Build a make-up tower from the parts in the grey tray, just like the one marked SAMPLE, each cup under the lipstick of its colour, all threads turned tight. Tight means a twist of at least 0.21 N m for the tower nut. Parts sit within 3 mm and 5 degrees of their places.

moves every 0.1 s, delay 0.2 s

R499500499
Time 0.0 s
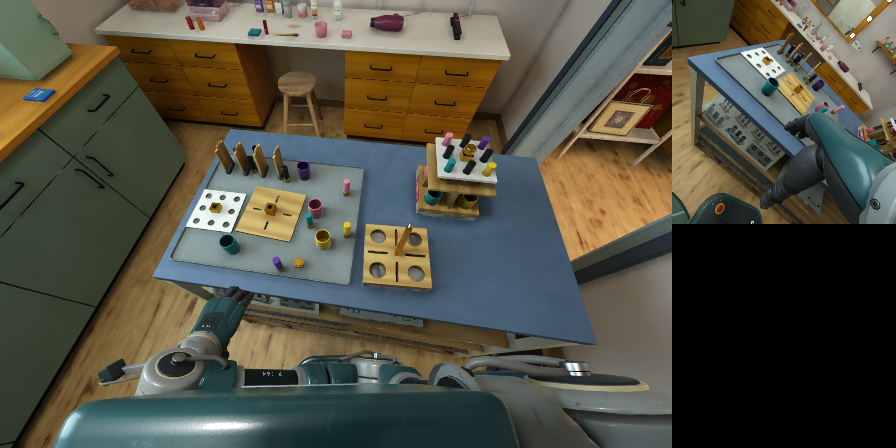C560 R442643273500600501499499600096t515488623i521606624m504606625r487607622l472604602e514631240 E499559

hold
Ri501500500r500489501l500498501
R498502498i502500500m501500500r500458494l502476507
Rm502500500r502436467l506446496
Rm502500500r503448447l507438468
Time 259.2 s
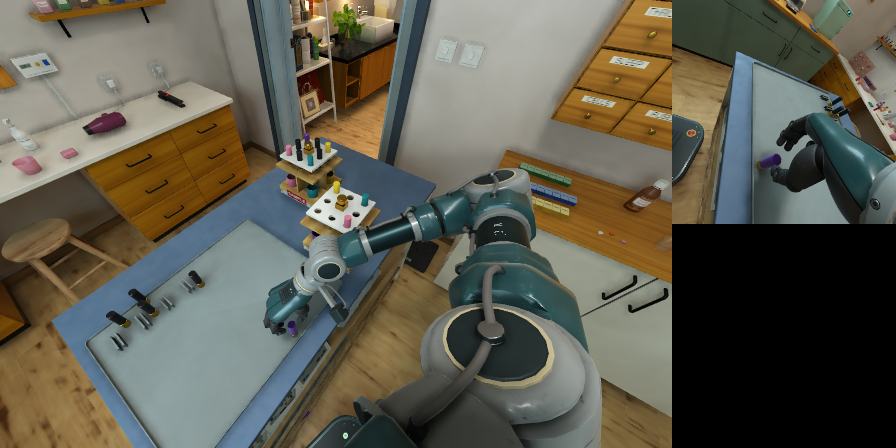C549 R476652306500600500408500461031t515524624i524569625m506570625r490540566l479539560e578573321 E461548

hold
hold
R501509496501500500500
R502515496
R502518496
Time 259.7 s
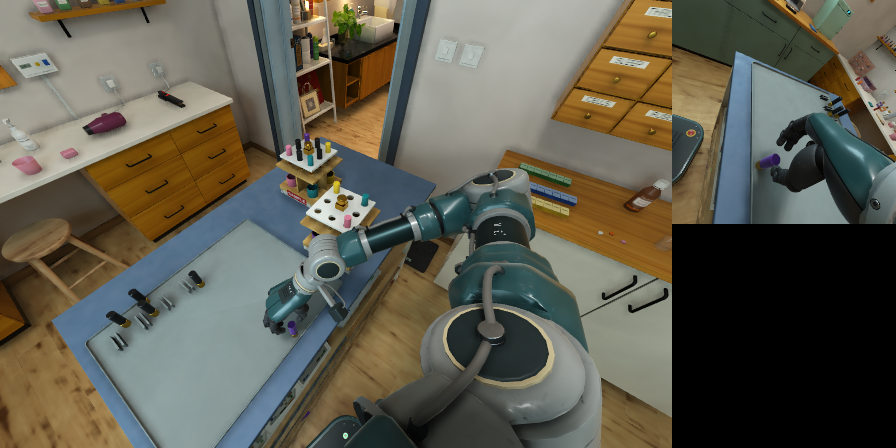C549 R476652307500600500408500461031t515524624i524569625m506570625r490540566l479539560e577574321 E461548

R501517496t500502500i500498500m500497500
R501512496t500508500i500492500m500491500
R501506496t500504500i500496500m500497500
R501503496t501506499i499497499m500497499r500500499l500500499
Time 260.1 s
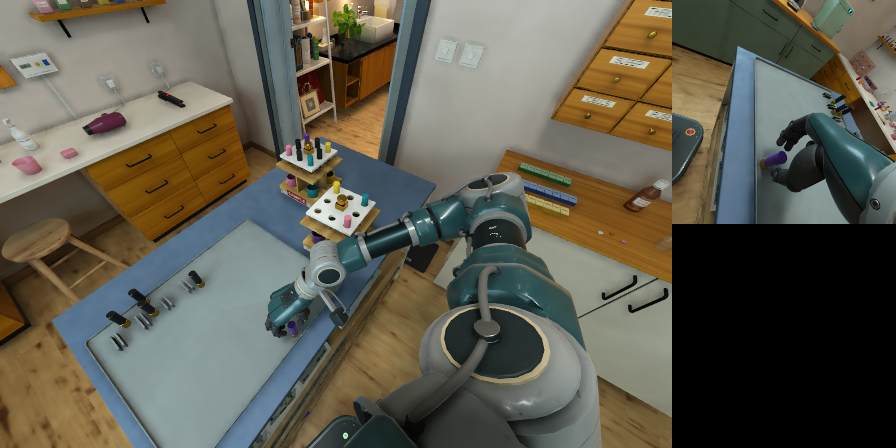C549 R476658306500600500408500461028t515525624i524568625m506568625r490540566l479539560e576576321 E461548

Rt500501500i500498500m500497500r500501500l500501500
Rt500503500i500496500m500495500l500501500
Rr500500501l500500501
R501500496t500498500i500496500m500500499
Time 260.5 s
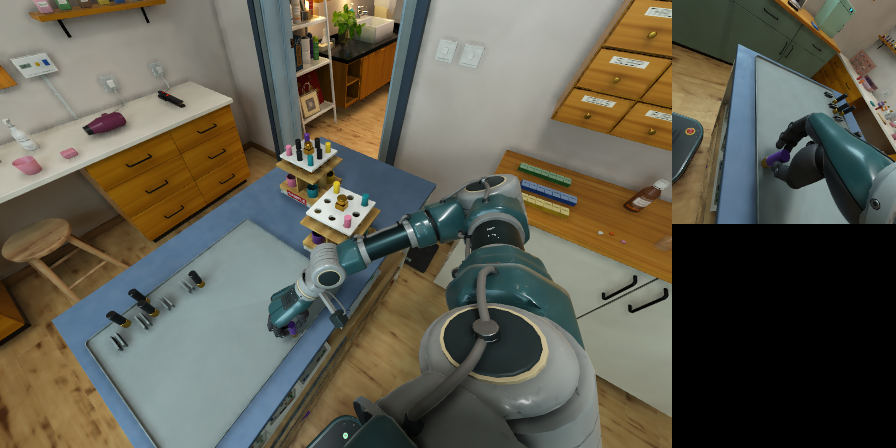C549 R476659306500600500408500461017t515530624i524563625m506562626r490541566l479539559e576577321 E461548

R501493497t501506498i499498499m500496498r500500499l500500499
R501484499t501514496i499496498m500493497r500500497l501500497
R503472507501503500500t502520493i498494497m499490496
R504464516501506500500t501518494i499494498r500500497l501500497e496485506
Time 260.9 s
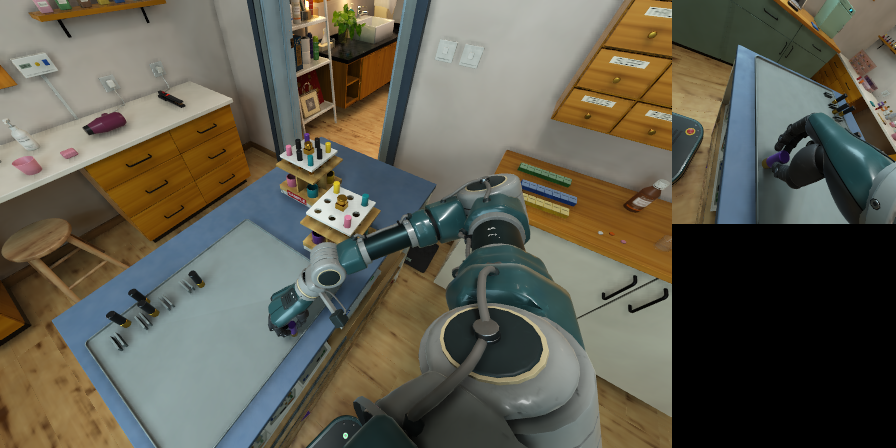C549 R476656307499600500408500461014t515531624i523559625m506561625r490540566l479539559e577575321 E461548

R507464530500511500500t500513496i499495499r500500497
R508468540500514499500t500509498i500496499m500492497l500500498
R510470546500516499500r500500497l500500498
R510470546501516500500l500500498
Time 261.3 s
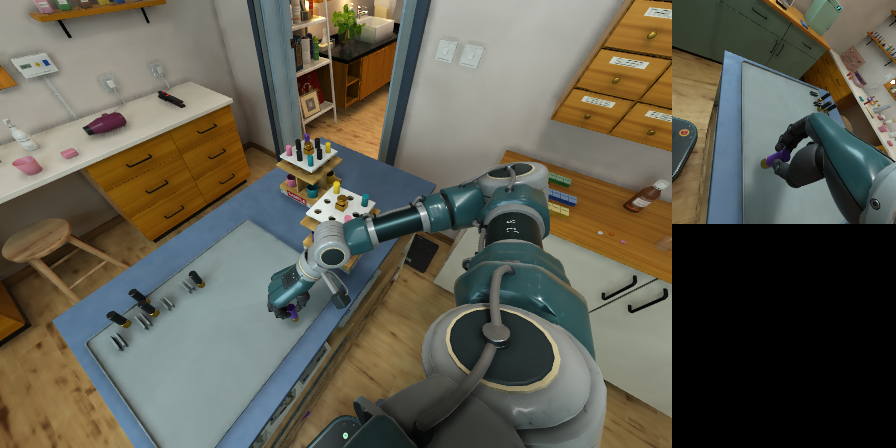C549 R478642317499600500404499472012t516533623i523558624m505561625r490540562l479539556e584566319 E461548

R510471547501516500500t499511497i499498499r500501497l500501498
R509471547501516500500
R509470547500516499500r500501498l500501498
R510470547500516499500
